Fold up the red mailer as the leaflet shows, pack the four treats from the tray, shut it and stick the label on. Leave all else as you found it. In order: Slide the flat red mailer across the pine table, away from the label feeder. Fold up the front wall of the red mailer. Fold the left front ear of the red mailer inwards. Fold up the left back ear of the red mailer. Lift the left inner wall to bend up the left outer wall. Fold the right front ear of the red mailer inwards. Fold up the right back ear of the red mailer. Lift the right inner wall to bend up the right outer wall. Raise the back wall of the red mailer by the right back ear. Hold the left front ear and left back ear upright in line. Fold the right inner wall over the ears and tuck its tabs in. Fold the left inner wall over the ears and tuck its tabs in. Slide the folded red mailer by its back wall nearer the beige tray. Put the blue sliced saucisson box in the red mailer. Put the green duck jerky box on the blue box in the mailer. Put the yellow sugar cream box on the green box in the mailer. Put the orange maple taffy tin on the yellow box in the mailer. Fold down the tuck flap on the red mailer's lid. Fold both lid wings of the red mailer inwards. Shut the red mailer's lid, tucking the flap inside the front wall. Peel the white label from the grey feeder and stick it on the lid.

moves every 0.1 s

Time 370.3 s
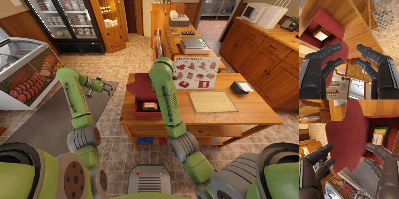C552 R511602365500577564499564423069t518457647i518542646m482542647r482458647e533610276 L433627371546580537426512566030t518523647i518477647m482477647r482523647e432608282 E500552

hold
hold
hold
hold
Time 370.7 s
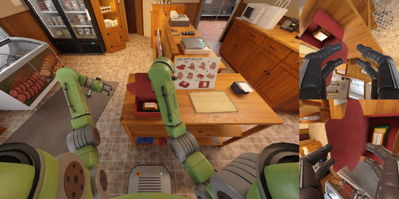C552 R511602365500576564500564424069t518457647i518542646m482542647r482458647e534610276 L433627371547580538426513566030t518523647i518477647m482477647r482523647e434608283 E500552

hold
hold
R501496510498500500500t500506500i500494500m500494500r500506500 L505499504502506500500
R499492521496500500500t500511500i500489500m500489500r500511500 L506498508503512499500
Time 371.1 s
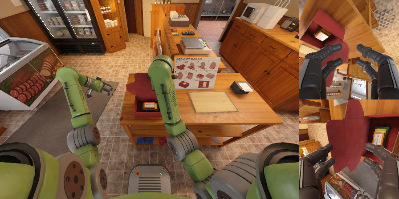C552 R510601368500578563500563422063t518461647i518540646m482540647r482461647e533609278 L434627372549580536429511570030t518523647i518477647m482477647r482523647e432608284 E500552

R498490528495500500500t500512500i500488500m500488500r500512500 L507498511504514498500
R498491529495500500500t500512500i500488500m500488500r500512500 L508499512504514498500
R500490528496500500500t500512500i500488500m500488500r500512500 L509499511504515498500
R500490527496500500500t500503499i500496499m500496499r500504499 L510498510504515499500
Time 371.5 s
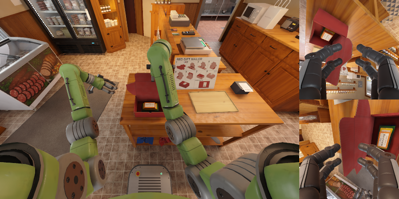C552 R510598380501582557500557418033t518476647i518525647m482525647r482475647e531599289 L437627376558576529446510584030t518523647i518477647m482477647r482523647e431604290 E500552

R501491526496500501500t500506498i500491498m500490498r500510498 L510498510505514499500
R500495526496500501500t500503500i500497500m500497500r500503500 L510498510505514498500
R500506523t500502500i500498500m500497500r500503500 L509498510504514498500
R501517518t500505500i500494499m500494499r500506499 L509498511504514499500
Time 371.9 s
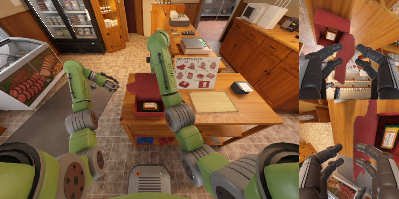C552 R509597389500585552499552415027t518479646i518521646m482521646r482479646e530591298 L441627380564574522462506592030t518523647i518477647m482477647r482523647e429601297 E500552

R501526509t500500501i500500501m500499500r500501500 L509498511504514499500
R501530501t500503499i500495499m500495499r500505499 L509498510504514499500
R501533497t500498500i500502501m500503501r500497501 L509498510504514498500
R501534497t500498500 L509498510504514498500
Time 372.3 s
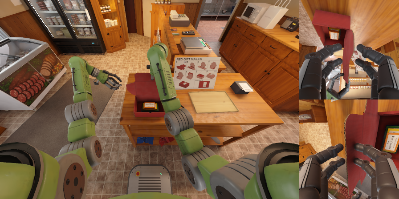C552 R509611392500585553499553415022t518481646i518519646m482518646r482482646e531598297 L444626386570571510485501599030t518523647i518477647m482477647r482523647e427595306 E500552

R501532499t500498501 L509498511505514499500
R501528501501500500500 L509498510505514499500
R502519500504500500500 L507499506
R502509498509500500500 L503499501501503500500
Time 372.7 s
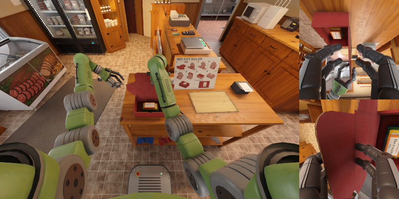C552 R509621392500583556499556417026t518479647i518520646m482521646r482480646e532606293 L447626389572569502500497600030t518523647i518477647m482477647r482523647e427588314 E500552

R501503495511500500500
R501500493512500500500 L501497497
R501500492512500500500
R501500493513500500500
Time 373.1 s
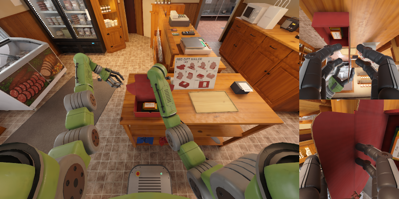C552 R509621391500572569499569428026t518479647i518521646m482521646r482479646e533614286 L447626389572569502501496600030t518523647i518477647m482477647r482523647e427588315 E500552

R501500494513500500500
R501500494513500500500
R501501493513500500500
R501501493513500500500i500499500m500499500
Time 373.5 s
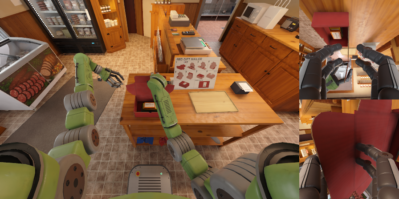C552 R509621388500559581499581441027t518479647i518522647m482522647r482478646e535622277 L447626389572569502500496600030t518523647i518477647m482477647r482523647e427588315 E500552

R501501494516500500500
R501501495519500500500m500498500
R501502496520500500500i500497500m500497500
R501502497520500500500
